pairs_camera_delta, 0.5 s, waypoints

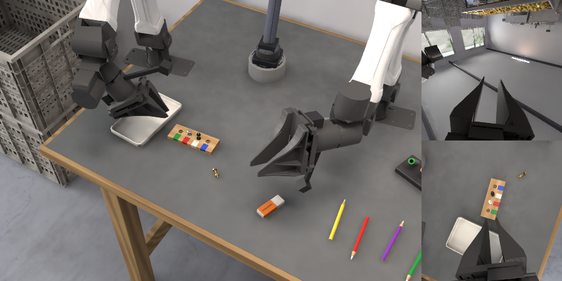R -108 -68 1149, 51 60 62, -3 73 -68, 17. L 90 49 913, -94 18 -30, 35 53 -77, 30. Camera 902, -3 -67 -75

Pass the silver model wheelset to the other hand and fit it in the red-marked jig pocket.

R: position x=-2 y=-2 z=-2 rotation rx=+0.1 ry=-0.1 rz=+0.0 | L: position x=+0 y=+0 z=+0 rotation rx=-0.1 ry=+0.0 rz=+0.1 grip=-1
